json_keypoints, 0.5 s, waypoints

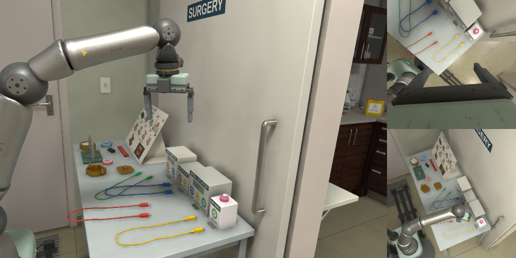R 522 -79 388, 9 4 -99, 77 -64 4, 110. Camera 232 -765 549, 46 85 -25, 88 -46 5
{"arm": {"points": [511.1, -84.7, 507.6, 472.3, -37.8, 385.5, 571.9, -121.2, 391.0]}}

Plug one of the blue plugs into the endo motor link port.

{"arm": {"points": [536.4, -49.2, 463.6, 481.2, -50.9, 338.8, 609.5, -68.7, 350.0]}}
